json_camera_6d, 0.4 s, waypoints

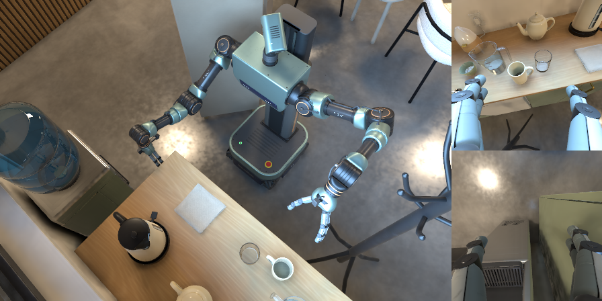R -377 26 1817, 3 41 91, 73 61 -30, 126, tips 0 -75 146, 12 74 147, -12 74 147. L 280 251 1266, -48 76 44, -57 -65 50, 126, tips 0 75 145, 12 -74 147, -12 -74 147. Camera 2425, -6 -40 -92
{"right": {"position": [-0.377, 0.026, 1.817], "rotation": [0.682, -0.675, 0.283, 0.731, 0.610, -0.305], "gripper": 0.126, "thumb": [0.000, -0.075, 0.146], "index": [0.012, 0.074, 0.147], "middle": [-0.012, 0.074, 0.147]}, "left": {"position": [0.280, 0.251, 1.266], "rotation": [-0.664, 0.007, -0.748, -0.571, -0.651, 0.501], "gripper": 0.126, "thumb": [0.000, 0.075, 0.145], "index": [0.012, -0.074, 0.147], "middle": [-0.012, -0.074, 0.147]}}

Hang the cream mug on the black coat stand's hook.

{"right": {"position": [-0.377, 0.031, 1.829], "rotation": [0.682, -0.675, 0.283, 0.731, 0.610, -0.305], "gripper": 0.126, "thumb": [0.000, -0.075, 0.146], "index": [0.012, 0.074, 0.147], "middle": [-0.012, 0.074, 0.147]}, "left": {"position": [0.281, 0.256, 1.278], "rotation": [-0.665, 0.007, -0.747, -0.571, -0.651, 0.501], "gripper": 0.126, "thumb": [0.000, 0.075, 0.145], "index": [0.012, -0.074, 0.147], "middle": [-0.012, -0.074, 0.147]}}
